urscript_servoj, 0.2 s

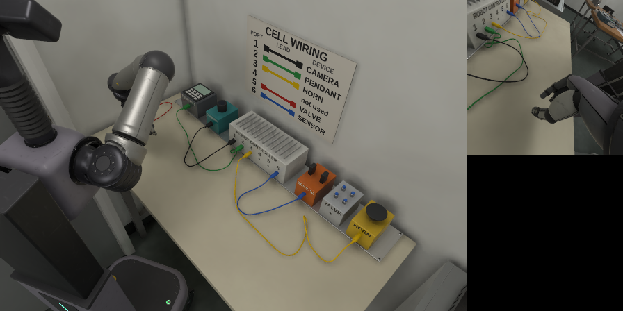R joints 119 4 51 97 120 85 39, 424 -22 126, 37 -11 -92, -73 -65 -21, 13, tips 12 22 104, 13 57 106, 5 37 62, -8 34 55. Torso joints 768. Base. Camera -305 -591 905, 65 23 -72, 33 -94 -1
servoj([2.0793, 0.0749, 0.8921, 1.6934, 2.1019, 1.4839, 0.6784])
rq_move(215)
set_thumb([0.012, 0.022, 0.104])
set_index([0.013, 0.057, 0.106])
set_middle([0.005, 0.037, 0.062])
set_ring([-0.008, 0.034, 0.055])
set_torso([0.768])
set_base([0.000, 0.000, 0.0000])

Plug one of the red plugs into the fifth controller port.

servoj([1.9853, 0.0940, 0.9214, 1.6102, 2.2034, 1.3052, 1.0520])
rq_move(216)
set_index([0.013, 0.058, 0.106])
set_middle([0.005, 0.036, 0.062])
set_base([0.000, 0.000, -0.0001])
